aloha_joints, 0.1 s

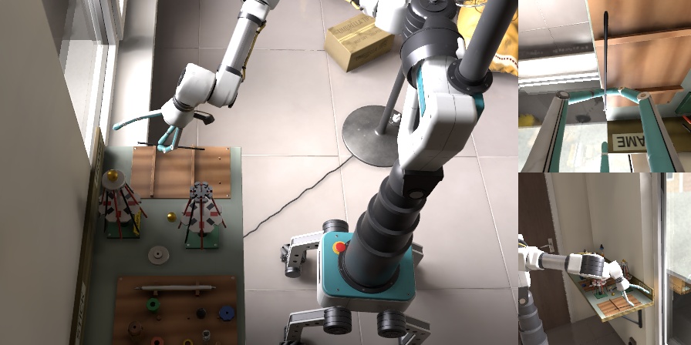R joints 87 37 -117 104 53 -58 25, 653 -142 26, 36 -1 -93, 49 85 18, 80, tips 0 -6 199, 7 5 200, -108 63 186. Torso joints 364. Base. Camera 421 857 1493, -3 -53 -84, -100 -5 6
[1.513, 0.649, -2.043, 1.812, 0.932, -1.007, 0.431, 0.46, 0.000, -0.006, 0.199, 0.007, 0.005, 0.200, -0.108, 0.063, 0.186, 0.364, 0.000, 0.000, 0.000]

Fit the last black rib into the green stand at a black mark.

[1.517, 0.652, -2.041, 1.816, 0.936, -1.010, 0.429, 0.37, 0.000, -0.002, 0.197, 0.002, -0.002, 0.197, -0.108, 0.063, 0.186, 0.364, 0.000, 0.000, 0.000]
